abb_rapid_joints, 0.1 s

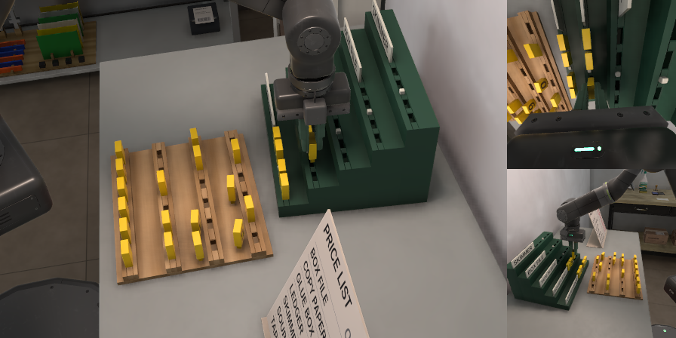R joints 31 54 65 0 61 -92, 551 -371 112, 0 0 -100, 87 -49 0, 11. Torso joints 527. Base. Camera 49 -1020 901, 36 60 -72, 82 -57 -6
MoveAbsJ [31.1,53.7,64.8,0.3,61.3,-91.6], vmax, fine, tool0;
g_MoveTo 10.8;
Set_torso [527.3];
Set_base [0.0,0.0,0.0];

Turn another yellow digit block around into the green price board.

MoveAbsJ [31.0,54.1,64.9,0.3,60.8,-91.5], vmax, fine, tool0;
g_MoveTo 0.0;
